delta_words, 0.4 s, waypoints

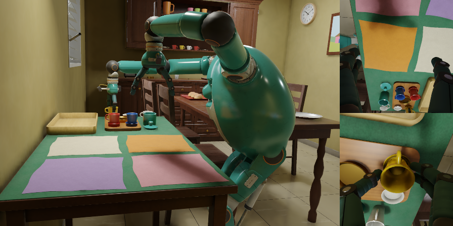R -311 262 1537, -1 100 1, -41 -1 91, 50, tips 0 -34 145, 12 32 146, -12 35 146. L -60 103 1043, 0 100 0, -97 0 -23, 126, tips 0 75 145, 12 -74 147, -12 -74 147. Base. Camera 1105, 1 17 98, 100 -4 0

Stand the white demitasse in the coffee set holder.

R down 1 tipaway 0 open 18t500491500i500510500m500507500 L left 1 away 1 cw 1 B500500500
